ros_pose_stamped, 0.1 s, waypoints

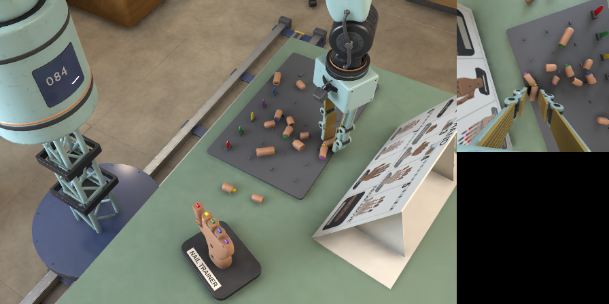R 725 299 38, -1 3 -100, -89 46 2, 34. Base. Camera 972 -484 968, -37 51 -78, 84 55 -5
pose: {position: {x: 0.7250, y: 0.2994, z: 0.0383}, orientation: {x: -0.520, y: 0.854, z: 0.016, w: 0.006}}
gripper: {position: 0.0339}
base: {forward: 0.0000, left: 0.0000, turn_left: 0.000}

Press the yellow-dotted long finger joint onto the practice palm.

pose: {position: {x: 0.7249, y: 0.3004, z: 0.0385}, orientation: {x: -0.521, y: 0.854, z: 0.016, w: 0.007}}
